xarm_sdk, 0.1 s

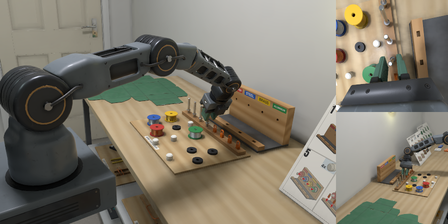R 697 177 873, 8 51 -86, 99 -17 0, 24. Base. Camera -59 -633 1314, 53 76 -37, 82 -57 2
arm.set_servo_cartesian([697.4, 176.9, 872.6, -179.8, -31.2, 80.3])
arm.set_gripper_position(215)
base.move(0.0, 0.0, 0.0)

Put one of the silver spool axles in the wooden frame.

arm.set_servo_cartesian([697.6, 177.0, 864.9, -179.9, -31.2, 80.3])
